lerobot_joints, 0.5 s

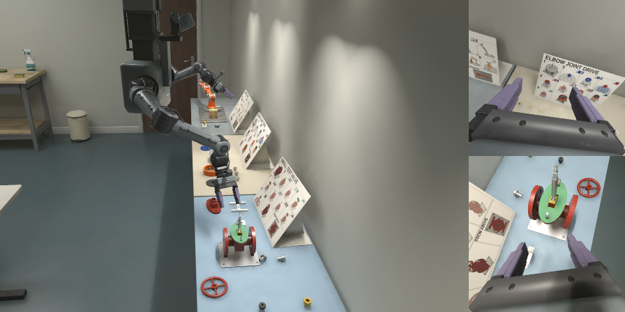R joints 81 59 -112 92 -61 -40 -8, 513 -501 979, 31 -48 -82, -78 -63 8, 78. L joints -44 55 63 133 -69 -33 -72, 393 546 1209, 72 26 -64, 34 -94 0, 94. Torso joints 566. Base. Camera 638 -1880 1856, -7 91 -42, 100 9 3
{"right_j1.pos": 81.4, "right_j2.pos": 59.4, "right_j3.pos": -111.8, "right_j4.pos": 92.1, "right_j5.pos": -60.7, "right_j6.pos": -40.4, "right_j7.pos": -8.2, "right_grip.pos": 83, "left_j1.pos": -43.7, "left_j2.pos": 55.1, "left_j3.pos": 62.8, "left_j4.pos": 133.2, "left_j5.pos": -68.6, "left_j6.pos": -33.4, "left_j7.pos": -71.9, "left_grip.pos": 100, "t1.pos": 566.5, "forward.pos": 0.0, "left.pos": 0.0, "turn_left.pos": 0.0}

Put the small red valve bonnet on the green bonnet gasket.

{"right_j1.pos": 79.7, "right_j2.pos": 66.7, "right_j3.pos": -115.3, "right_j4.pos": 104.9, "right_j5.pos": -43.2, "right_j6.pos": -40.2, "right_j7.pos": -30.9, "right_grip.pos": 83, "left_j1.pos": -43.7, "left_j2.pos": 55.1, "left_j3.pos": 62.8, "left_j4.pos": 133.2, "left_j5.pos": -68.6, "left_j6.pos": -33.5, "left_j7.pos": -71.9, "left_grip.pos": 100, "t1.pos": 566.5, "forward.pos": 0.0, "left.pos": -0.1, "turn_left.pos": 0.0}
